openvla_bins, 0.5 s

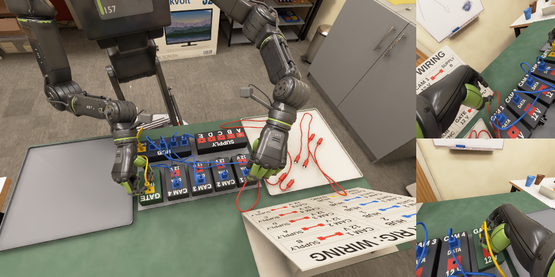R -173 140 556, 46 73 51, -37 67 -64, 3, tips 18 33 108, 18 55 110, 7 45 63, -10 43 55, -22 42 51. L 111 88 524, -26 66 70, 20 -67 71, 12, tips 15 -27 124, 15 -66 125, 6 -43 74, -10 -41 66, -21 -39 59. Base. Camera 625, 5 -56 -82

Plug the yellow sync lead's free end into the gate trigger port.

128 130 131 127 131 124 0 128 128 128 128 128 128 128 128 128 128 128 128 128 128 128 128 128 128 128 128 128 33 128 128 128 128 128 128 128 128 128 128 128 128 128 128 128 128 128 128
